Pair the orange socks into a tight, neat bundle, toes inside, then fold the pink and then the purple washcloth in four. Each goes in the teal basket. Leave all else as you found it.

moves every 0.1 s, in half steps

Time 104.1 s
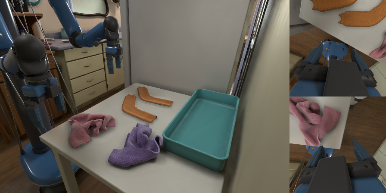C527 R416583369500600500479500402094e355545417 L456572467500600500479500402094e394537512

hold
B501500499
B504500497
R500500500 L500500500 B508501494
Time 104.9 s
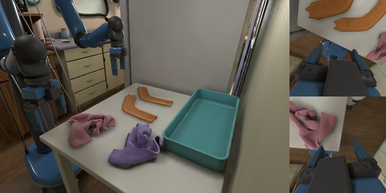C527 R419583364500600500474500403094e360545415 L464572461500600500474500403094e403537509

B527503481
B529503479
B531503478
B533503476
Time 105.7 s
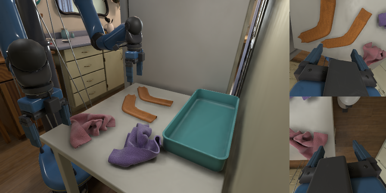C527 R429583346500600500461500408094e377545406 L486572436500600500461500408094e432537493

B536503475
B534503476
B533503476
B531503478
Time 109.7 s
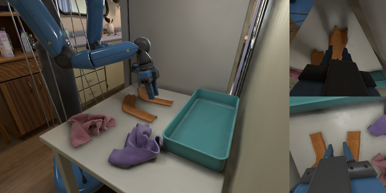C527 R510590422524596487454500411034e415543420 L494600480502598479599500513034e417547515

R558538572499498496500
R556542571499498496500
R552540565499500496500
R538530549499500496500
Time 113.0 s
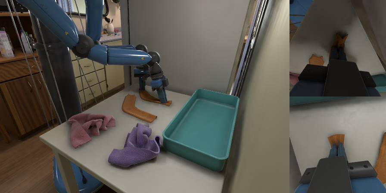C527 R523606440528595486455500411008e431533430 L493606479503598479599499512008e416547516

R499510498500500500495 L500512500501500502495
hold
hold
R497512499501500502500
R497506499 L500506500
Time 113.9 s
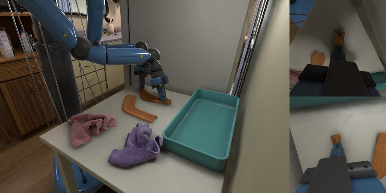C527 R522600438528595486455500410003e428535428 L493601478503598480599500512003e416547516

R472434471500502500500 L479436473500502500500
R459452456500506500500 L469452461500506500500
R446474441498510501500 L457472449498508501500
R437488432498510501500 L447486439498508501500
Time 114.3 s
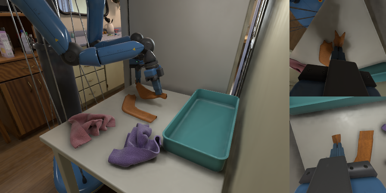C527 R513590429528595485452500412003e419541424 L486590470502598480600499508003e416547520

R431494425501510502500 L444492436498510501500
R426496423501512502500 L443494432499510503500
R424496423498512501500 L441496431499510503500
R428498424498512501500 L443498432498510501500
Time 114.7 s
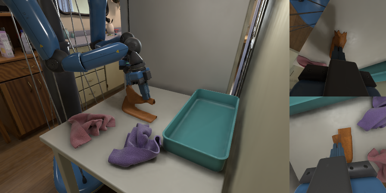C527 R497588413526595483445500416003e404547419 L473588456500598480600500501003e421547526

R434500429500512500500 L447500437498510501500
R451510444500510500500 L462510451498508501500
R475526466498506501500 L482524470
R501538489 L503538491501502502500
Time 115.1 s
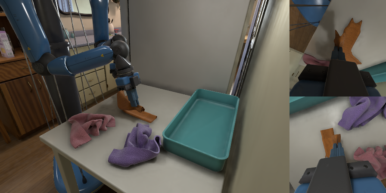C527 R487590401525595482440501420003e394549416 L465591445500598479600499496003e427548526

R521546508 L523546507
R534546516 L534546516
R539544517 L539544519
R536536516 L535538518
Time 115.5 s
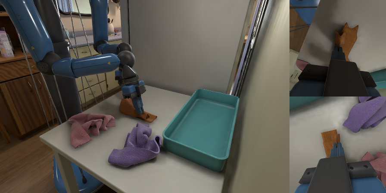C527 R493601403524595481440500420003e399548417 L472601448499598480600501495003e425548524

R529530514 L529530514
R521522512 L522522510499500498500
R513512507 L513514507
R505506503 L505506503
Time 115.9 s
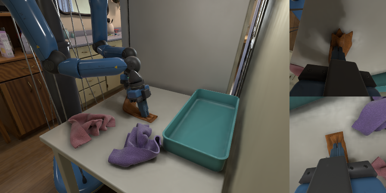C527 R498606406525595481440500420003e404547417 L477606450499598479600500495003e425548522

hold
hold
hold
hold
R500500500
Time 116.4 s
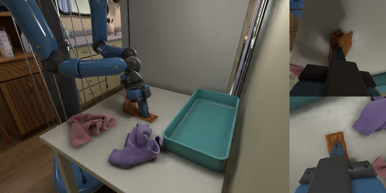C527 R498606406525595481440500420003e404546417 L477606450499598479600500495003e425548522

hold
hold
hold
R500500500
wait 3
R502500499500500500533 L500502500500500500533
hold
hold
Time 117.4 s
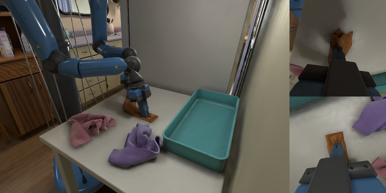C527 R498605406525595481440500420003e404547417 L477606450499598479600500495009e425548522

hold
hold
R500500500
hold
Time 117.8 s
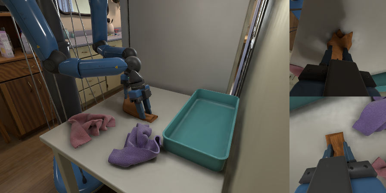C527 R498605406525595481440500420036e404547417 L477606450499598479600500495036e425548522

R500496500 L500494500
R498488501 L501484502500502500500
R490472495 L499470504499512498500
R481456485501500502496 L498460507501524496506
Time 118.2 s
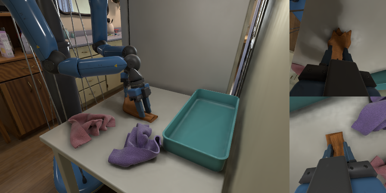C527 R498602405525595481440500420036e403547417 L477603450499598479600499491036e424548523

R464450471499498503497 L499464511501542491500
R448454460499494503500 L500476515500558487514
R434466451499492504500 L500488515500568485500
R428476445498490507500 L500496513500572485514
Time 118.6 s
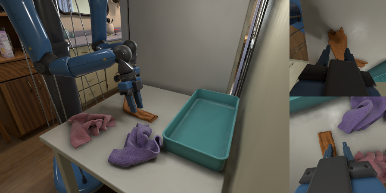C527 R487593397524595482443499418033e394549416 L477597453499598479588491453050e423548523

R425488442498488507500 L500500513500574485500
R425498440496486508500 L500500513499574484500
R422500438497486509500 L500500513499574484500
R420500439497486509500 L500500513500572485500
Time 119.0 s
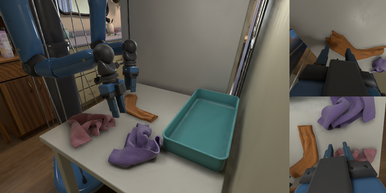C527 R470591384520596483452494413033e383550416 L477597456499598479547482414054e421547524

R423500440496486508500 L500502515500568485500
R423502442498488507500 L500504515500562485500
R426502444498490507500 L500504513501548489500
R433500448498492507500 L500504508500532494500
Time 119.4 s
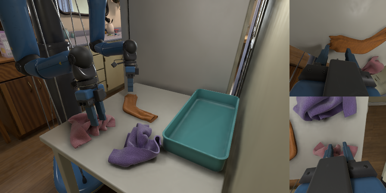C527 R453591372517597483461491409033e375550420 L477597459499598479502479402054e419547525

R450500461 L499504504499516496500
R469500476499498503500 L501502502
R486500488
hold
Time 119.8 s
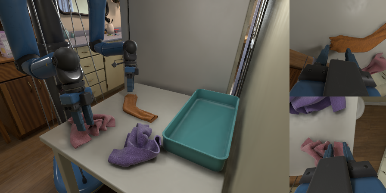C527 R446591366516597484463490408033e373549422 L477598460499598479495479402054e418546525

hold
hold
L500506500
L501516502
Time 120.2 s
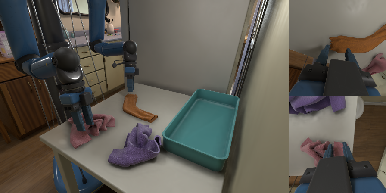C527 R446591366515597483463490408033e373549422 L477599460499598479495479402054e418546525

L503526503
L505534503
L504532501
L503522501
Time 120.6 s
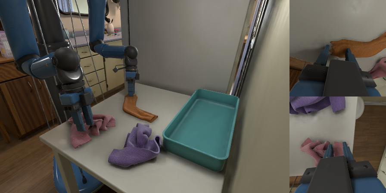C527 R446591366515597483463490408033e373549422 L478606460499598479495479402054e418547525

L500512500
L500512500502500499491
L501512496
L500512492498500501475
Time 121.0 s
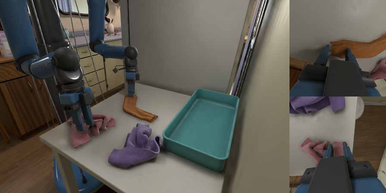C527 R445591366516597483463490408033e373549422 L478606460499598480495480402054e419547524

L500512485
L500512481498500501467
L500512479
L499510484497500499491
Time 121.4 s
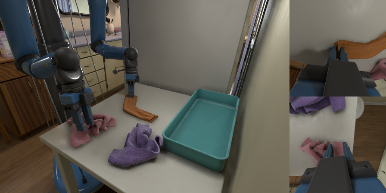C527 R446591366515597483463490408033e373549422 L478607456499598480495480402009e421547524

L498510488
L498508492498500501495
L499508496500500500495
L499506496
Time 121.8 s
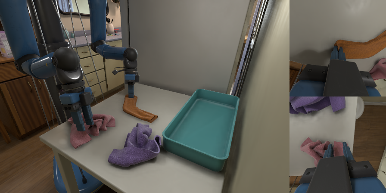C527 R446591366515597483463490408033e373549422 L478607455499598479495479402005e422547523

L502496493502498499500
L504480486503494501500
L508452472507486502500
R500500500 L513432460513478500500
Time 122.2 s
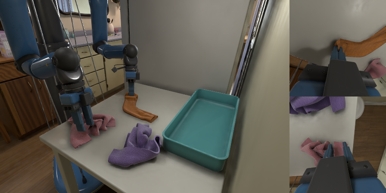C527 R446591366515597483463490408033e373550422 L479600451500599483503483401005e425548521

L519434442517468501500
L525448425518458503500
L529468413516454503500
L530488409516452503500
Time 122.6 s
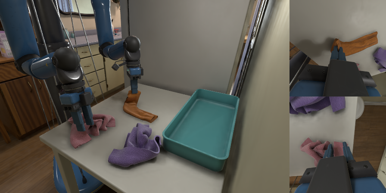C527 R446591366515597483463490408033e373549422 L485590434502600497533496406005e439550504

L526508416514454506500
L522522428513460508500
L517532448514472510500
L512538465514480510500
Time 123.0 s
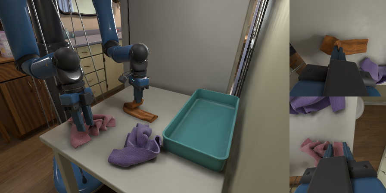C527 R446591366515597483463490408033e373549422 L489596420495599509556510418005e451545485

L508540472512484511500
L507536477511486509500
L507524483508490506500
L503514491504494505500
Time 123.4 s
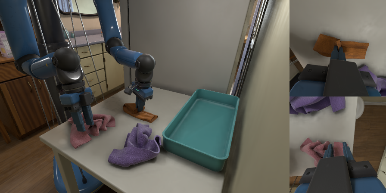C527 R446591366515597483463490408033e373549422 L491603415487598515563520425005e457541475

L501506496
hold
hold
L500500500502500499517
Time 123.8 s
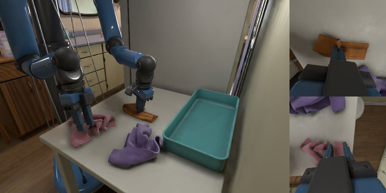C527 R446591366515597483463490408033e373549422 L491603415486598515563521425005e457540474

hold
hold
hold
hold
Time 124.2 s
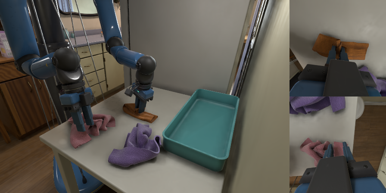C527 R446591366515597483463490408033e373549422 L491603415487598516563521425022e457540474

hold
hold
L503500497
L508500491
L516500483
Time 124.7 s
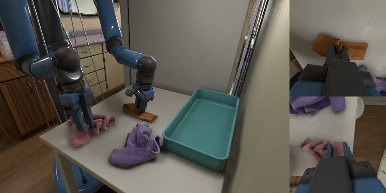C527 R446591366515597483463490408033e373549422 L491603414487598516563521425022e458539473

L522498476
L523486474
L518474478497500499500
L506460492487504493500
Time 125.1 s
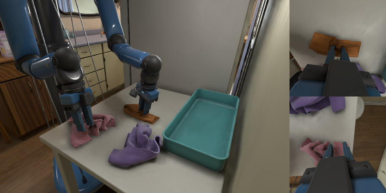C527 R446591366515597483463490408033e373549422 L496601409487598516563521425022e462536467

L490450509479508486514
L473458527476514482500
L460472540474520483526
L453488550477528486500
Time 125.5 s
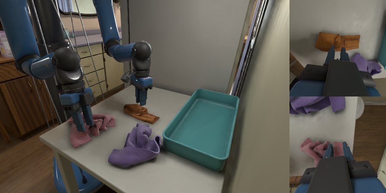C527 R446591366515597483463490408033e373549422 L491592413499600498556499417022e452544482

L451500551482532489500
L451514551484530488500
L454524548482526489500
L465524536487518493500
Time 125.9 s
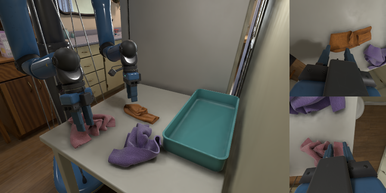C527 R446591366515597483463490408033e373549422 L481594424506598484536483408048e440550503

L479518521492510496500
L490512509
hold
hold
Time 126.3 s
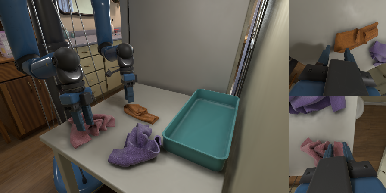C527 R446591366515597483463490408033e373549422 L478597427507598480531479407048e436550509

hold
L500504500500502500500
L501512497500506500500
L504524492500510500500
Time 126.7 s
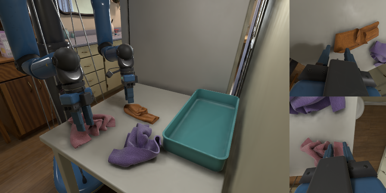C527 R446591366515597483463490408033e373549422 L478598427506598480530479407048e437550508

L505532490500514500500
L505534490500514500500
L504530492500510500500
L503520497
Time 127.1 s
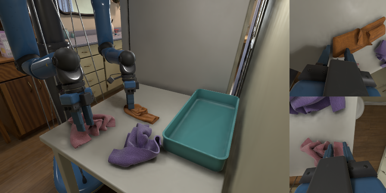C527 R446591366515597483463490408033e373549422 L479605425504598480521479404048e438550506

L500512500
L500510500
L501510497500500500490
L501510496
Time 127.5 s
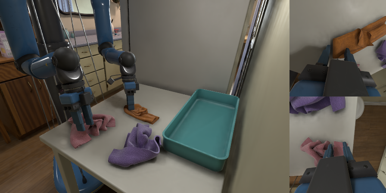C527 R445591366516597483463490408033e373549422 L479606425504598480520480404048e438550506

L501510491498500501477
L504512486
L504512480496500499466
L507510475
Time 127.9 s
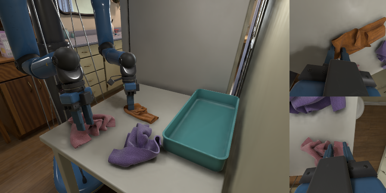C527 R445591366516597483463490408033e373549422 L480607423504598480521480404017e439550504

L503510482497500499491
L501510491500500500500
L499510498
hold
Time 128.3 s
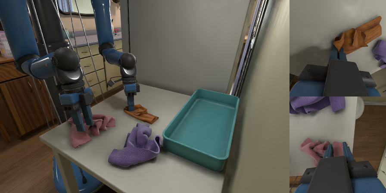C527 R445591366516597483463490408033e373549422 L480606420505598479520479404009e440549502

hold
hold
hold
hold
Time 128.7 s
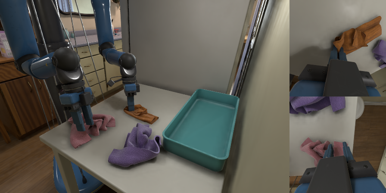C527 R445591366516597483463490408033e373549422 L480606420505598479520478404009e440549503

hold
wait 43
L500510500
L501500497503496501500
L506486494505490503500
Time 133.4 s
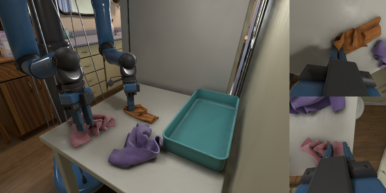C527 R445591366515597483463490408033e373549422 L481606420505598480522479405008e440549502

L515466487509482503500
L523446478512472505500
L529446472514462506500
L534456468517456507500
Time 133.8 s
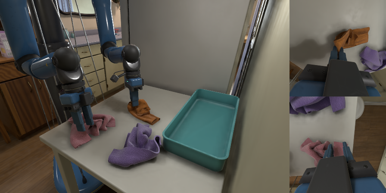C527 R446591366515597483463490408033e373549422 L486596415505599491545490411008e445548492

L537468465518452511500
L537476465516452512500
L537486465515452514500
L537494465513452515500
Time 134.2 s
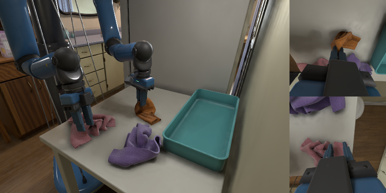C527 R446591366515597483463490408033e373549422 L494591407495600503574506433008e455541476

L536504468511454513500
L531514471509458514500
L528524475508466512500
L523530478505472509500
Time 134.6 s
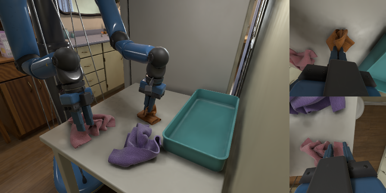C527 R446591366515597483463490408033e373549422 L501595401484598508589518459008e466532464

L516524484502478506500
L508514491501486504500
L503506497
hold
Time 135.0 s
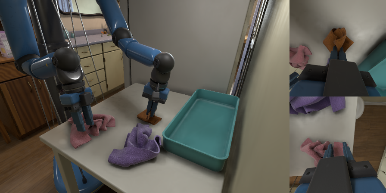C527 R446591366515597483463490408033e373549422 L503598399481598507592521467008e470528460

hold
L500500500500500500522
hold
hold
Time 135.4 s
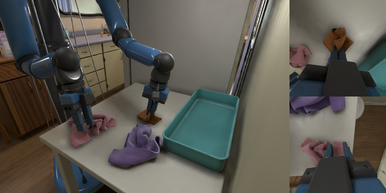C527 R446591366515597483463490408033e373549422 L503598399481598507592521467015e470528460

hold
hold
hold
hold
L504500499
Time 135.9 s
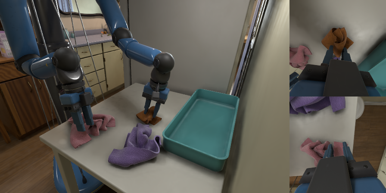C527 R446591366515597483463490408033e373549422 L503598399481598507592521467030e470528460

L511500496
L521498493
L529496491
L529484491
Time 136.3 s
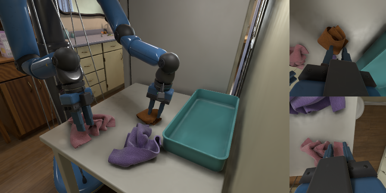C527 R446591366515597483463490408033e373549422 L508598397481598507592521467030e473524457

L523472493497502499506
L509470501496508493500
L493474511492514488523
L482484516489518485500
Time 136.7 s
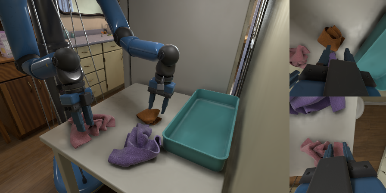C527 R446591366515597483463490408033e373549422 L509592398487599504590513459052e471527460

L477496520488522481524
L477504520486526475500
L475506520483530474500
L470506524483532472500
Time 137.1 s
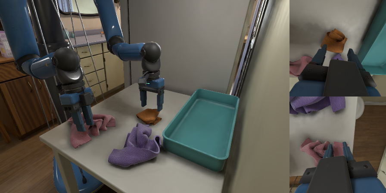C527 R446591366515597483463490408033e373549422 L504592402505600493581491441070e460539472

L469506527482532470500
L473504521487524477500
L482502516491516486500
L492502507
